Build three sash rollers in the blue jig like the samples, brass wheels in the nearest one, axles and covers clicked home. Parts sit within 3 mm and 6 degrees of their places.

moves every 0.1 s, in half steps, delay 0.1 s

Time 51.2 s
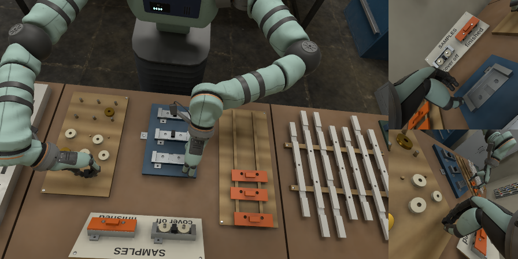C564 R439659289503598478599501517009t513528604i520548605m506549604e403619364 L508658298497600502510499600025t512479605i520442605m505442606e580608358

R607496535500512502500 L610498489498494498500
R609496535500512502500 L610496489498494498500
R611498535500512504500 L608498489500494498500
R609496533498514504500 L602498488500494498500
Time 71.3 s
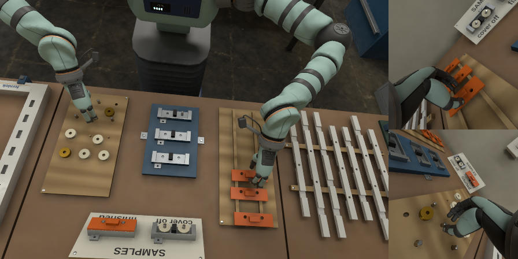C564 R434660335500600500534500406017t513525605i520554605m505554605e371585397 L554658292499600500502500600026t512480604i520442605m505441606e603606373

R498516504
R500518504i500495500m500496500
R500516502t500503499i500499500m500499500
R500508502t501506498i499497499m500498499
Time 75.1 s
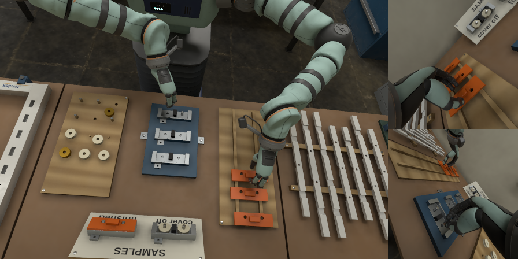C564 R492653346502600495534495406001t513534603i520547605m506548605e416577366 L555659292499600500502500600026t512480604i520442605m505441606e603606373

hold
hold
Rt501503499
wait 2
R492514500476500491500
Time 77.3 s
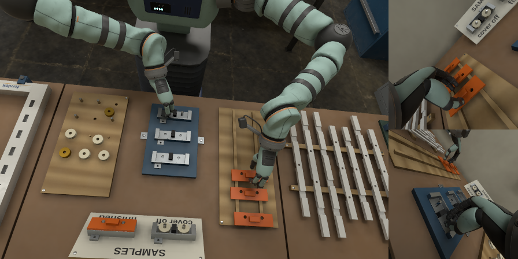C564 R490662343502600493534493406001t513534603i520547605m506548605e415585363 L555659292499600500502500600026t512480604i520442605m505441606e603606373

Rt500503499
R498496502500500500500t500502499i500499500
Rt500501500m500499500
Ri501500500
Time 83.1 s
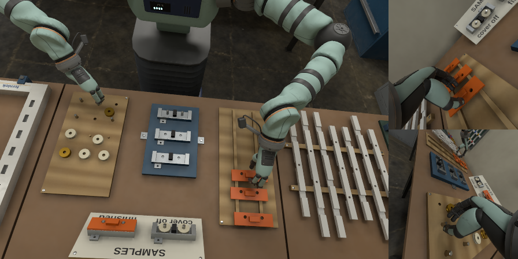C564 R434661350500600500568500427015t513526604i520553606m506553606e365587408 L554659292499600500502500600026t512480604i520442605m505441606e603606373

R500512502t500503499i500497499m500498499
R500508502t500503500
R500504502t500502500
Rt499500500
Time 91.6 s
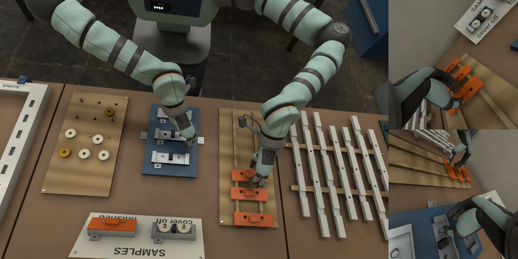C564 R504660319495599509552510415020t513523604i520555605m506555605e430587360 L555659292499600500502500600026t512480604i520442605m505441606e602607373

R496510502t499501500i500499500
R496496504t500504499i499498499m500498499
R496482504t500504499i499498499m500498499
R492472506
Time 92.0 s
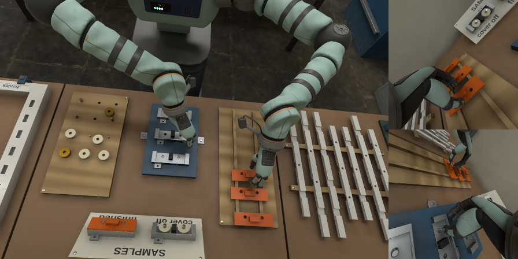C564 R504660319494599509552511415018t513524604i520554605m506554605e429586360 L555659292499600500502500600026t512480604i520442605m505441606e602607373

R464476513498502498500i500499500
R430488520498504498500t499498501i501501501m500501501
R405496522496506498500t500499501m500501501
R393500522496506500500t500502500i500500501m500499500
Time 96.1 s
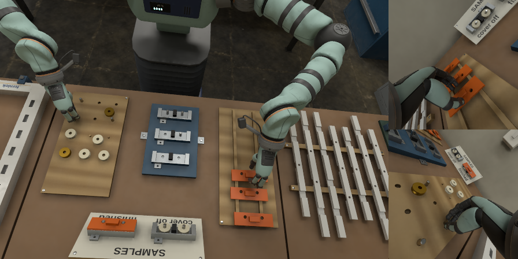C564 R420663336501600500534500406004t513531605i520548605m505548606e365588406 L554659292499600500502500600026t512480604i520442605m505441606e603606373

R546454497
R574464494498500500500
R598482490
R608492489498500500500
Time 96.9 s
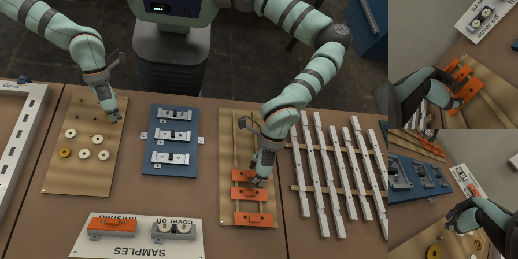C564 R453655332501600498534498406004t513531605i520548605m505548606e382581383 L554659292499600500502500600026t512480604i520442605m505441606e603606373

R608492491
R604494490e593496446
R600494490498500498500
R582494494496500498500
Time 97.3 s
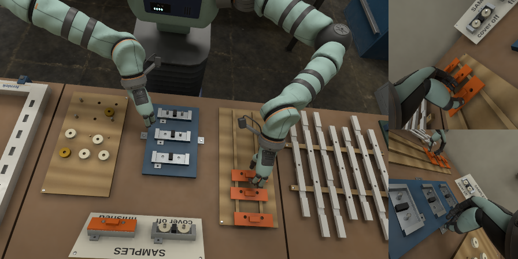C564 R480654329502600496534496406004t513531605i520548605m505548606e402581369 L555659292499600500502500600026t512480604i520442605m505441606e603606373

R558494495
R528496499
R506496502
hold
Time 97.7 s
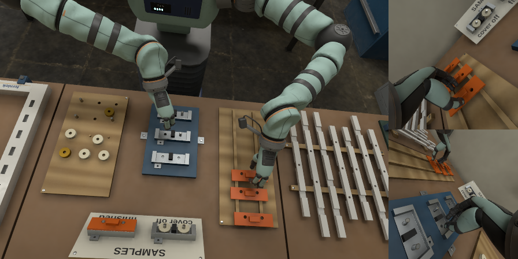C564 R491654328502600495534495406004t513531605i520548605m505548606e414581365 L555659292499600500502500600026t512480604i520442605m505441606e603606373

hold
hold
hold
R496498502
hold
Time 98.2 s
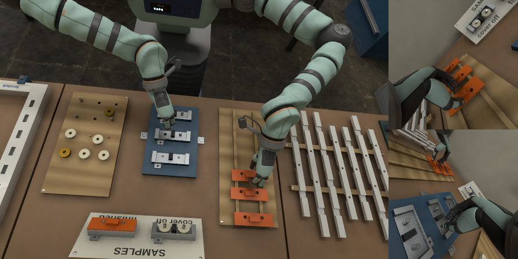C564 R491653328502600495534494406004t513531605i520548605m505548606e414581365 L555659292499600500502500600026t512480604i520442605m505441606e603606373

hold
hold
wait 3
R472498505t500495500i500504500m500505500
R444500509t500494500i500506500m500506500
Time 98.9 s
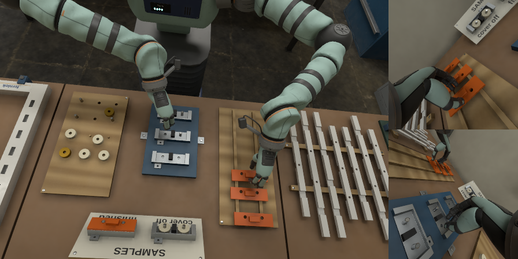C564 R491654328502600495534494406004t513531605i520548605m505548606e414581365 L555659292499600500502500600026t512480604i520442605m505441606e603606373

R418502512502500500500
R400504514e417504538
R394504514502500502500e413502548
R392506515504500502500e415504556
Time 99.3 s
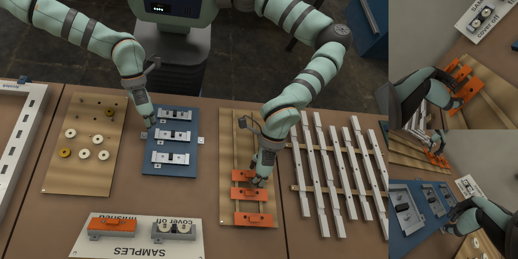C564 R474655329502600495534495406015t513526605i520554605m505553606e399581371 L554659292499600500502500600026t512480604i520442605m505441606e603606373

R392506515
R394504514502500502500
R394504514502500502500
R394504514504500502500
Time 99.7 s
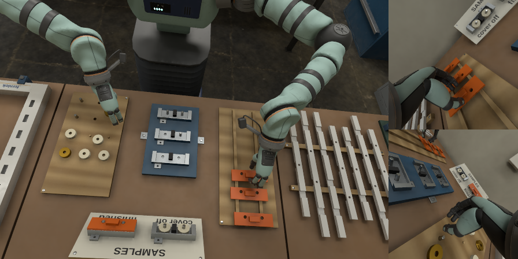C564 R451656332502600497534497406016t513525605i520554605m505554606e380583385 L554659292499600500502500600026t512480604i520442605m505441606e603606373

R394504514
R398506514502500502500
R418508510502500502500e475502551
R444510507
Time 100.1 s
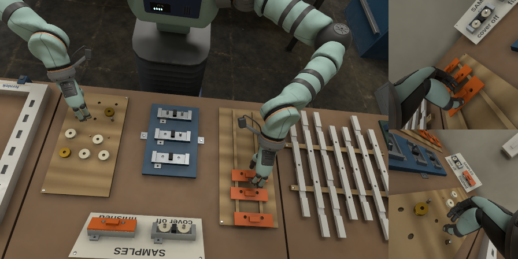C564 R427658335501600499534499406016t513525605i520554605m505554606e367585403 L554659292499600500502500600026t512480604i520442605m505441606e603606373

R474506505
hold
R500498502
hold
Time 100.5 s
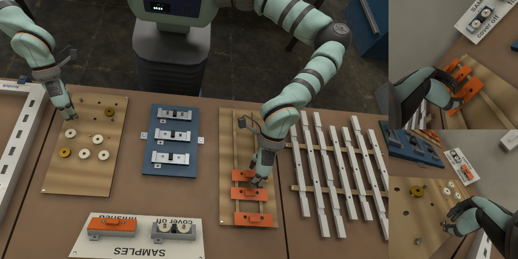C564 R420660336500600500534499406016t513525605i520554605m505554606e365585408 L554659292499600500502500600026t512480604i520442605m505441606e603606373

hold
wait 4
R502496502
R504496502
hold
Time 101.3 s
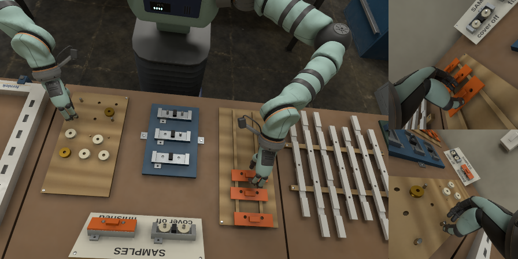C564 R420660336500600500534500406016t513525605i520554605m505554606e365585408 L554659292499600500502500600026t512480604i520442605m505441606e603606373

hold
hold
R500508502t500506500i500495500m500494500
R500516502
R502518502i500494500
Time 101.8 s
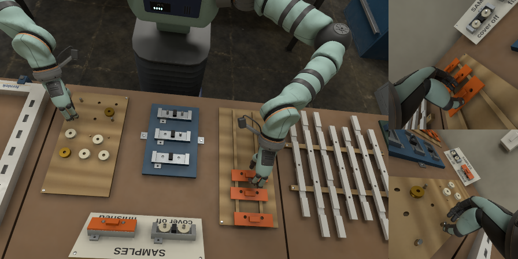C564 R420660336500600500534500406016t513525605i520554605m505553606e365586407 L554659292499600500502500600026t512480604i520442605m505441606e603606373

R502514502t500506498i499497499m500497498
R500510502t500501500i500498500m500499500
R500504502i500499500
Rt500498500
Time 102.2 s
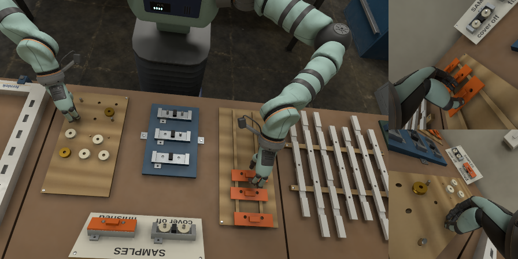C564 R420664336500600500534500406003t513532604i520548605m505547605e365587406 L554659292499600500502500600026t512480604i520442605m505441606e603606373

hold
hold
hold
R500496502
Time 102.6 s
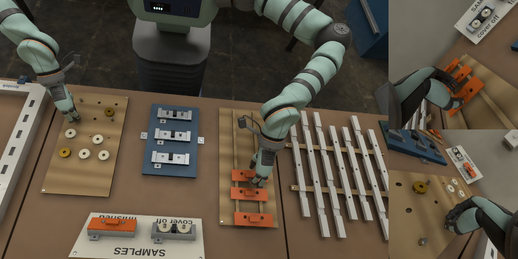C564 R420665336500600500534500406004t513531604i520548605m506547606e365587406 L554659292499600500502500600026t512480604i520442605m505441606e603606373

hold
hold
hold
R500486502
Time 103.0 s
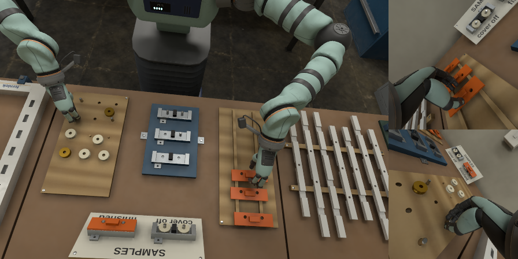C564 R420665336500600500534500406004t513530604i520547605m506547606e365587406 L554659292499600500502500600026t512480604i520442605m505441606e603606373

R504472502
R522460501
R546454497
R574466492
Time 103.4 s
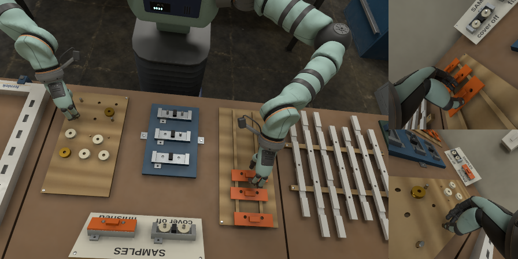C564 R422660336500600500534499406004t513530604i520547605m506547606e366586406 L554659292499600500502500600026t512480604i520442605m505441606e603606373

R598482490498498498500e546484425
R606490490
R608492491498500500500
R608492491496500500500
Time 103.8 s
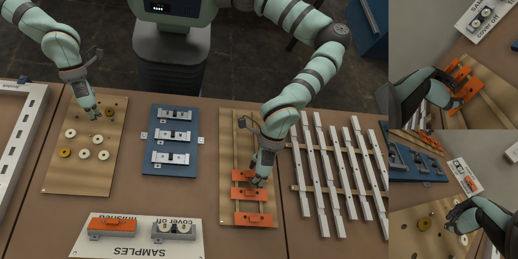C564 R441655333501600499535499406004t513530604i520547605m506547606e374582392 L554659292499600500502500600026t512480604i520442605m505441606e603606373

R606494490496500498500
R606494490
R606492490496500498500e589494438
R604494490e593496446
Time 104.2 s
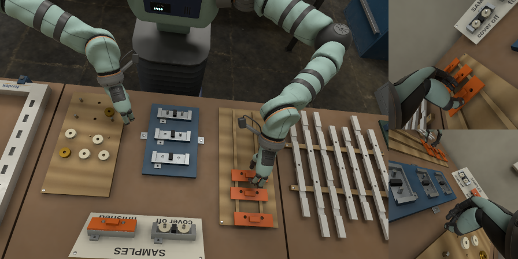C564 R465654331501600498535497406004t513530604i520547605m506547606e391581376 L554659292499600500502500600026t512480604i520442605m505441606e603606373

R600494492e589498456
R582494494498500498500
R558494495
R530496499
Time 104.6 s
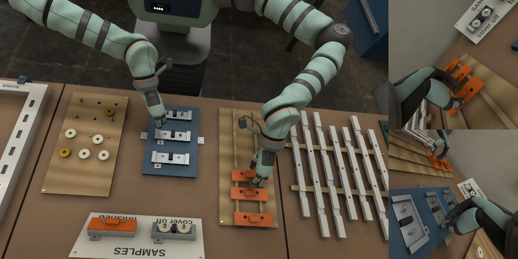C564 R485654328501600496534496406004t513530604i520547605m506547606e411580366 L555659292499600500502500600026t512480604i520442605m505441606e603606373

hold
hold
hold
hold
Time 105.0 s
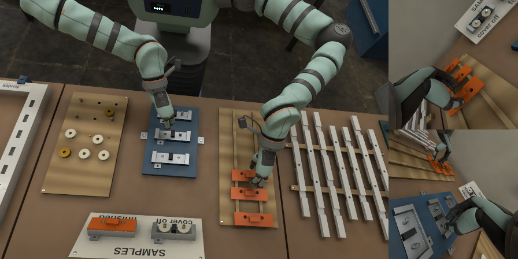C564 R491653328502600496534495406004t513530604i520547605m506547606e414580365 L555659292499600500502500600026t512480604i520442605m505441606e603606373

hold
hold
R496496502
hold
hold
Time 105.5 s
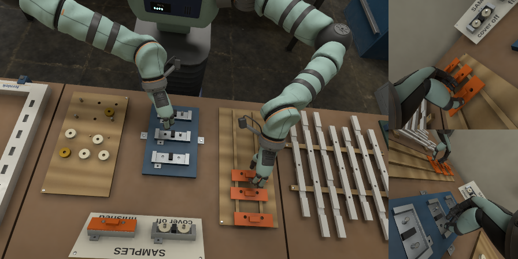C564 R490653328502600496534495406004t513530604i520547605m506547606e414580365 L555659292499600500502500600026t512480604i520442605m505441606e603606373

hold
R498498502
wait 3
R474498505t500495500i500506500m500506499
R446500509
R418502512t500495500
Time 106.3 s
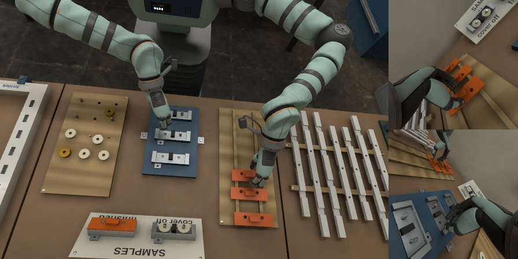C564 R487654328502600495534495406008t513529604i520550605m506550605e412580365 L555659292499600500502500600026t512480604i520442605m505441606e603606373

R400504514502500500500
R394504516e413504548
R392506515502500502500e417502556
R394504514504500502500
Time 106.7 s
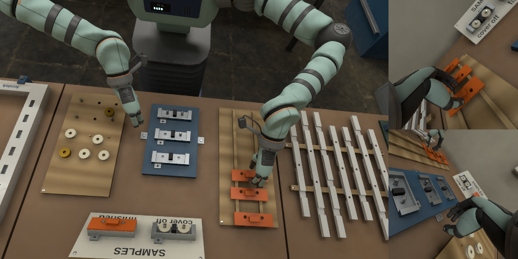C564 R465655331502600496535496406015t513525604i520553605m506553605e394581374 L554659292499600500502500600026t512480604i520442605m505441606e603606373

R394504514
R394506514
R394506516502500502500
R394504514504500502500
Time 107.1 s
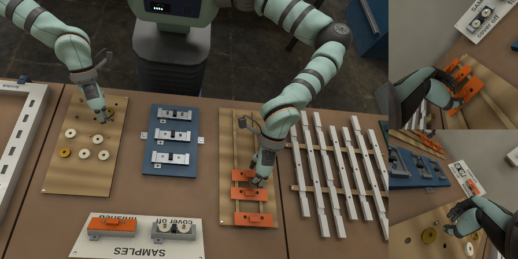C564 R445657333502600497535497406016t513525604i520553605m506553605e376583390 L554659292499600500502500600026t512480604i520442605m505441606e603606373

R398506514
R420508510
R446510509
R472506505
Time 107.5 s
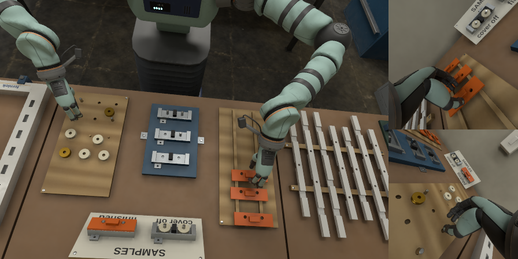C564 R423658336501600499535499406016t513525604i520553605m506553605e366585406 L554658292499600500502500600026t512480604i520442605m505441606e603606373

R492500502
hold
hold
hold
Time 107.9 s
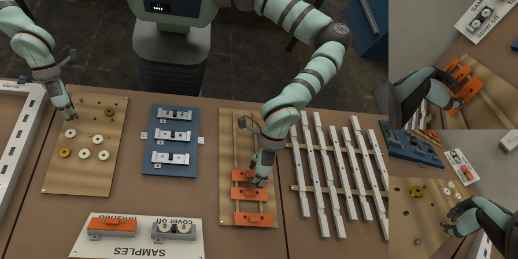C564 R420660336501600499535499406016t513525604i520553605m506553605e365586408 L554659292499600500502500600026t512480604i520442605m505441606e603606373

hold
hold
R502498502
hold
R502496502
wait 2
R502508502502500500500t500504500i500495500m500496500
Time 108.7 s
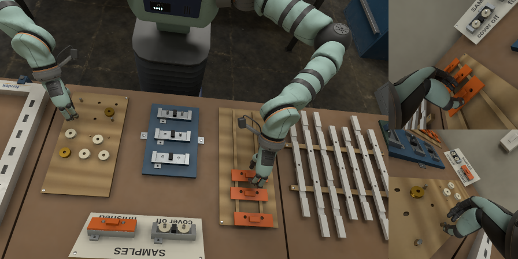C564 R420660336501600499535499406016t513525604i520553605m506553605e365586408 L554659292499600500502500600026t512480604i520442605m505441606e603606373

R502516502
R500518502t500504500i500494500m500496500
R500516502t500504500m500496500e506498486
R500510502t499500500i499499500m500500501e506496488
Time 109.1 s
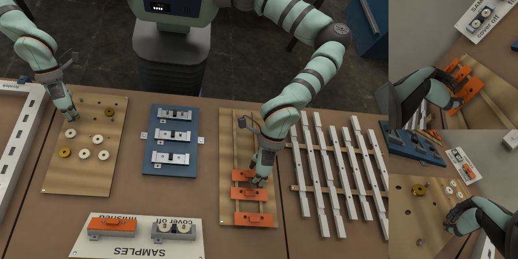C564 R420662336501600500535500406009t513528604i520549606m506550605e365587406 L554659292499600500502500600026t512480604i520442605m505441606e603606373

Rt500504499i499497499m500498499e502504492
R500500504t500501500i500499500m500498500
R500498504t500502500i500498500m500498500
Rt500504499i500498499m500498499
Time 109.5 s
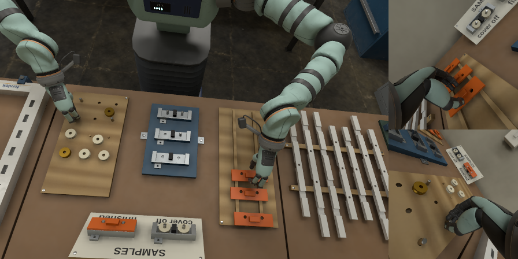C564 R420665336501600500535500406003t513531604i520546605m506548605e365587406 L554658292499600500502500600026t512480604i520442605m505441606e603606373

hold
Ri500497499m500498499
hold
R500494502
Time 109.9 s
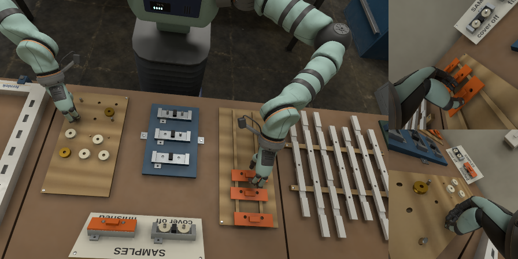C564 R420665336501600500535500406001t513532604i520545605m506547604e365587406 L554659292499600500502500600026t512480604i520442605m505441606e603606373

R500490502
R502486502
R502488502
hold
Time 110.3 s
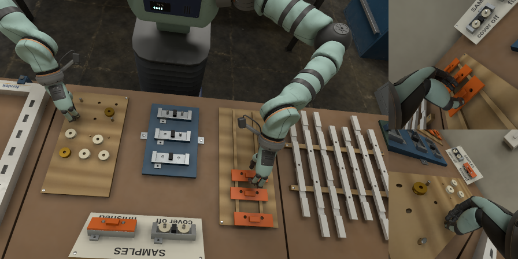C564 R420663336501600500535500406001t513532604i520545605m506547605e365587406 L554659292499600500502500600026t512480604i520442605m505441606e603606373

Rt501504499m499498499
hold
R500496502
R500486502
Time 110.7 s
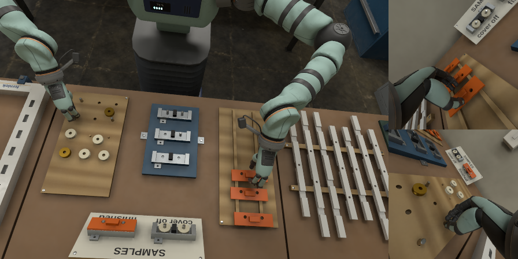C564 R420663336501600500535500406000t513533604i520545605m505546605e365586406 L554659292499600500502500600026t512480604i520442605m505441606e603606373

R504474502
R526466499
R552462495498502500500
R578474494
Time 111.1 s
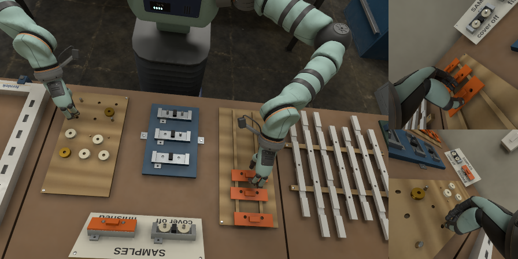C564 R422659336501600500535500406000t513533604i521545605m505546604e366585406 L554659292499600500502500600026t512480604i520442605m505441606e603606373

R598486490498500500500e546486423
R606492488e558482415
R606492490496500498500e566490418
R604492490e572496422
